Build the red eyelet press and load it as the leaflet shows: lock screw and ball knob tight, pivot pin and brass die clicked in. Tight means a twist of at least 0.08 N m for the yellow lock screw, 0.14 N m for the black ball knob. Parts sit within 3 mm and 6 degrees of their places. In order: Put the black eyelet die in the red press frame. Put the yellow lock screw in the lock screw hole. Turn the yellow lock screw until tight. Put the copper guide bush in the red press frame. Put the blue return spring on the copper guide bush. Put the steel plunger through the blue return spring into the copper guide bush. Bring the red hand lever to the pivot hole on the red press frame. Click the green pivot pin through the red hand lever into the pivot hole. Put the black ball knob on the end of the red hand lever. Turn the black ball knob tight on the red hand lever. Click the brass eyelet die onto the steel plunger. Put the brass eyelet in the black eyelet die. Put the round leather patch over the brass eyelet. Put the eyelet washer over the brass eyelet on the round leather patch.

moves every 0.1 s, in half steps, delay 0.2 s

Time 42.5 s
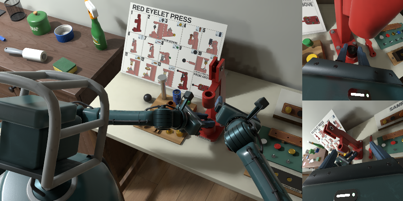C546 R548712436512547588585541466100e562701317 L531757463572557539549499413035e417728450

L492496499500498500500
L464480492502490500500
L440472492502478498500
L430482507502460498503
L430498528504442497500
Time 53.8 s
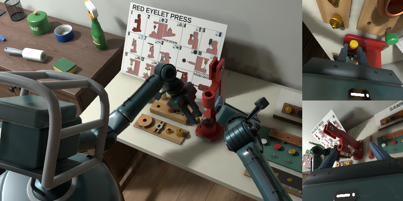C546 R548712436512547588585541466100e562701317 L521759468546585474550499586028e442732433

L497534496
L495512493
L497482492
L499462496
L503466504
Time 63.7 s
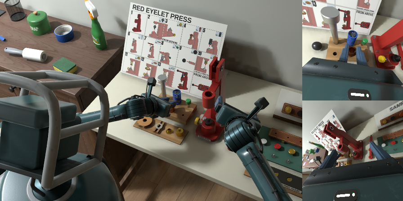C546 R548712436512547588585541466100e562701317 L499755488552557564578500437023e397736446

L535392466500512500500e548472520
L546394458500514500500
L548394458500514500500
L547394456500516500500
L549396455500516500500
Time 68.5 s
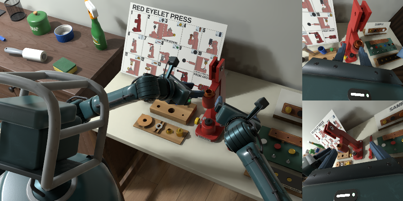C546 R548712436512547588585541466100e562701317 L519720464566557549560499420040e419725452

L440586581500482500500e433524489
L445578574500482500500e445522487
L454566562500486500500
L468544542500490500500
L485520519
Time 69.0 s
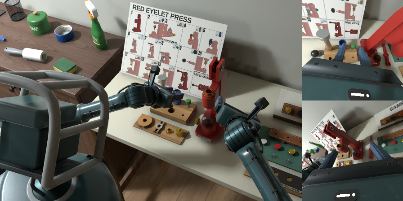C546 R548712436512547588585541466100e562701317 L503742485557557559572499431040e400732450

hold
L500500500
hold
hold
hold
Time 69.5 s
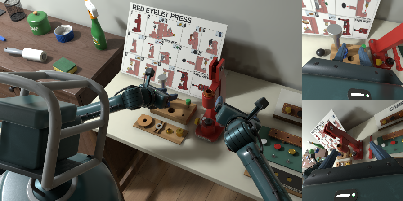C546 R548712436512547588585541466100e562701317 L499748491555557561575499434040e396733449

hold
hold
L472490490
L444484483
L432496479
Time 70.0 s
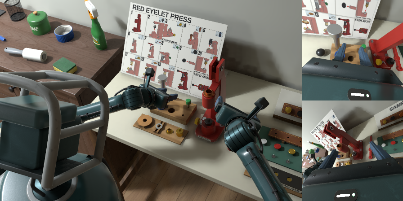C546 R548712436512547588585541466100e562701317 L499748491554557561575499434040e396733449

L440510482500500502500
L464512490
L487504496
hold
hold
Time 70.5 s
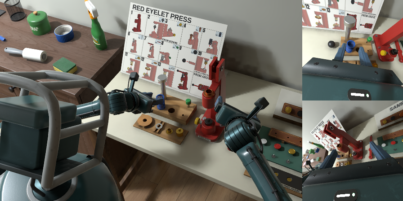C546 R547712436512547588585541466100e562701317 L485748486554557561575499434040e382730448

hold
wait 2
L507522515
L515542528
L520546533
L521532529
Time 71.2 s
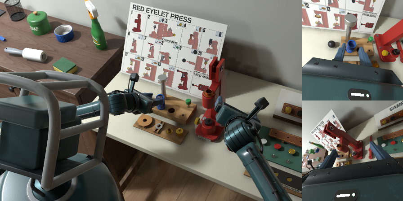C546 R548712436512547588585541466100e562701317 L486751488554558561575499434040e382731448

L515516516502500500500
L505504503502500500483
L500500500
hold
hold
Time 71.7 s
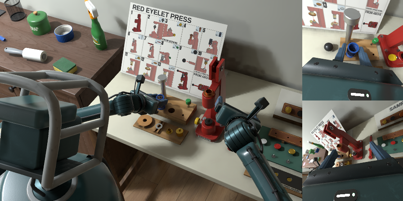C546 R548712436512547588585541466100e562701317 L490756493554557562575500434034e386733448

L500496500
L500466500500500500492
L504432497e508484513
L527408479500504500500e532482519
L554402459500510500500e556482521
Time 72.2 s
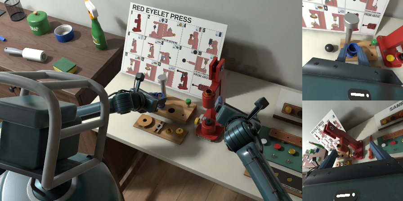C546 R548712436512547588585541466100e562701317 L490752493554557562575500434030e386732448

L567396450500512500500e575480522
L568396448500512500500
L566396448500512500500
L568396448500512500500
L572402446500514500500
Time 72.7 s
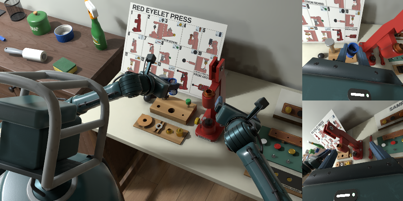C546 R548712436512547588585541466100e562701317 L504726482559557557569500428030e401726454

L578414443500516498500
L582448442500516498500
L578484447500514500500e569490478
L560514460500512500500
L537522476
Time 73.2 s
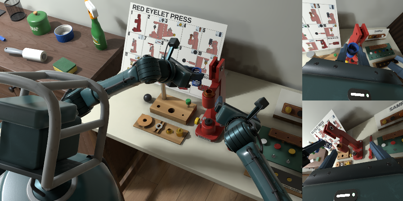C546 R548712436512547588585541466100e562701317 L524706467566557549559500419030e424715455

L516518489
hold
L500500500500502500500
hold
hold
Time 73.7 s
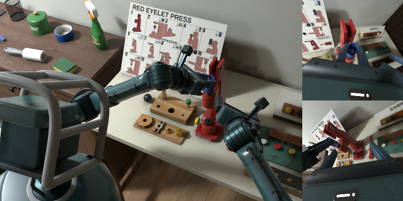C546 R548712436512547588585541466100e562701317 L531709463568557546556500417030e431717452

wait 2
L500502500
hold
L500506500
L500510500
L498512500
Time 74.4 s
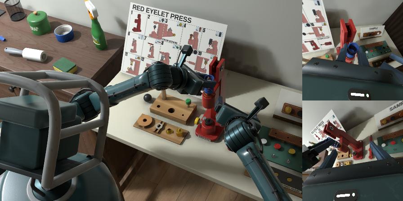C546 R548712436512547588585541466100e562701317 L531709463569557545555500417030e431717452

L498512500
L500510500
L500506500
hold
hold
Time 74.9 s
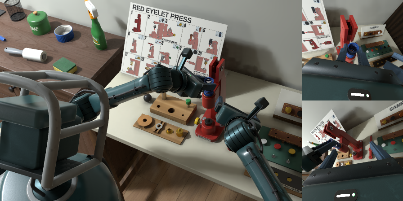C546 R548712436512547588585541466100e562701317 L531712463569557545555500417030e430718452

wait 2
L500502500500500500515
L500502500500500500514
L500500500
hold
L493494497
L469478485500498500500
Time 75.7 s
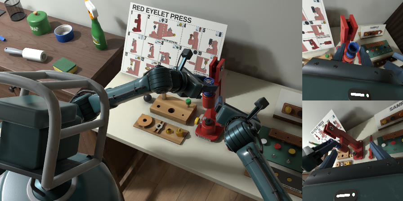C546 R548712436512547588585541466100e562701317 L531712463569557546555500417044e430718452

L441474487500496500504
L424496519500490500500
L418528554500484500500
L421546574500482500500e415528510
L424550579500484500500e415526504
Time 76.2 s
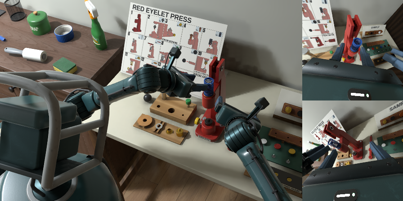C546 R548712436512547588585541466100e562701317 L521709462567557548558500419048e423719454

L424554581498484500500
L426552581500482500500
L428552579500482500500
L433548572500484502500
L441540562500486500500
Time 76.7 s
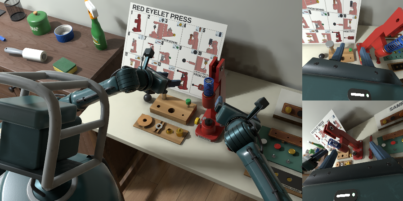C546 R548712436512547588585541466100e562701317 L500722483559557558570499429048e400724455

L457530546500490500500
L478516524500494500500
L493504507
hold
L500500500
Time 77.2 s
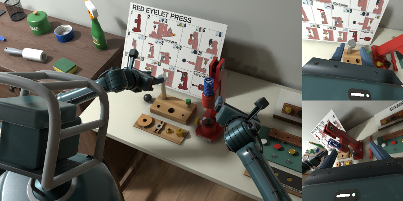C546 R548712436512547588585541466100e562701317 L487731497553557563577499437048e387724454

hold
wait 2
L512520514
L525540528
L530544534
L525532530e527512493
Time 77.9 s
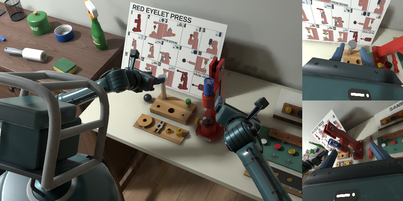C546 R547712436512547588585541466100e562701317 L489734499552557564578499437048e388725454

L513516518e517508495
L505506505500500500477
L500500500
hold
hold
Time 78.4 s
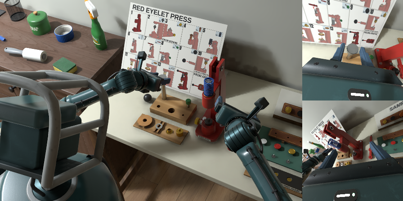C546 R548712436512547588585541466100e562701317 L493740504552557564578499437041e393727453

hold
hold
L500492500
L500452500
L503408495
L518384475500504500500
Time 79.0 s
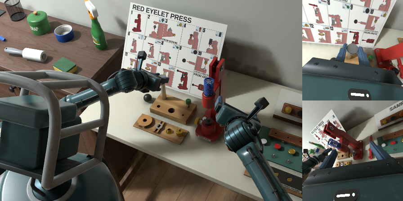C546 R548712436512547588585541466100e562701317 L493740504552557563578499437033e393727453

L537388451500510500500
L549388439502512500500
L550390435502512500500e571464513
L548390435500512498500
L548390435500512498500
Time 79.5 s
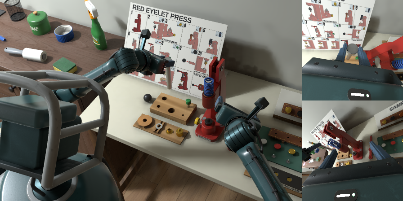C546 R548712436512547588585541466100e562701317 L499713496555558561574500433033e403717459

L548390437502510500500
L548392437502512500500
L552396435500512498500
L558406434500514498500
L570442436500516498500e571460474
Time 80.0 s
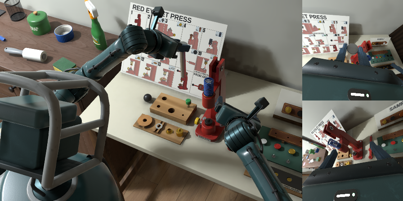C546 R548712436512547588585541466100e562701317 L513682477562557554566500425033e423702460

L574480445502516500500
L559512462502512500500
L537520478
L516518489500502498500
hold
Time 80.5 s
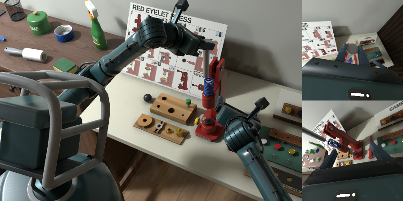C546 R548712436512547588584541466100e562701317 L530674464568557546556500417033e439693455

L498500500
hold
hold
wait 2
L500524500
L500548500
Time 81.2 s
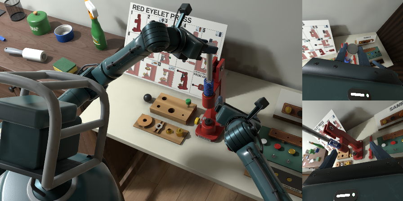C546 R548712436512547588585541466100e562701317 L531675463568557546556500417033e440694454

L498558500
L498548498
L500528498
L500510498
hold
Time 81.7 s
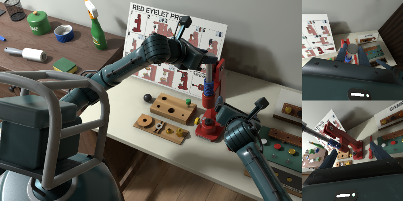C546 R548712436512547588585541466100e562701317 L531686463568557546556500417033e437701455

hold
hold
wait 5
L500502500500502500500
L500506500
L500510500
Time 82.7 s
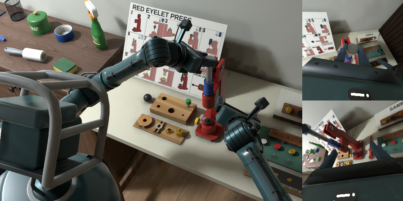C546 R548712436512547588585541466100e562701317 L531688463568557546556500417033e436702454

L500508498
L500506498
hold
hold
hold
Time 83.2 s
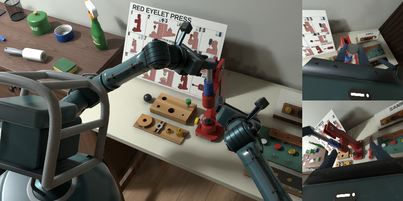C546 R548712436512547588585541466100e562701317 L531690463568557545555500417033e436704454

hold
L500522500
L500548500
L498562500
L498558500e485536494
L500548500e489534492
L500536500
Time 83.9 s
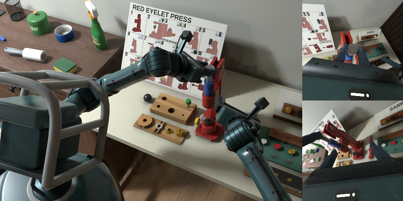C546 R548712436512547588585541466100e562701317 L531698463569557545555500417033e433709454

L498518500
hold
L500500498
hold
R500504500500502498460 L500502500498500500515
R501530504495506495460
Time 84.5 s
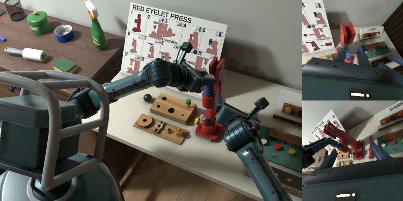C546 R548712436512547588585541466100e562701317 L531706463569557545555500417033e431714453

R500560510490510489460 L495498497
R502588514485514484460 L472484480
R503602516485516480460 L449472462
R501608516484518478466 L439488451
R501610516482518479500 L447512450
